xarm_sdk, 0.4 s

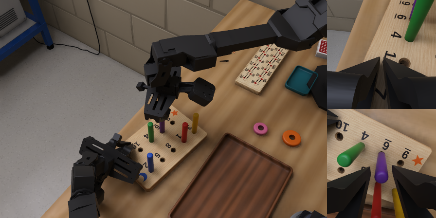R 410 -41 97, 0 0 -100, 31 -95 0, 25. L 451 51 30, 10 -76 -64, -99 -9 -5, 4. Camera 132 341 771, 34 -48 -81, -82 -58 -1
right.set_servo_cartesian([409.7, -41.1, 97.0, -180.0, 0.2, 18.0])
right.set_gripper_position(319)
left.set_servo_cartesian([450.6, 50.8, 29.7, -175.4, -49.9, -88.3])
left.set_gripper_position(50)

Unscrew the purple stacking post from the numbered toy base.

right.set_servo_cartesian([410.8, -38.6, 96.9, -180.0, 0.2, -29.8])
left.set_gripper_position(55)
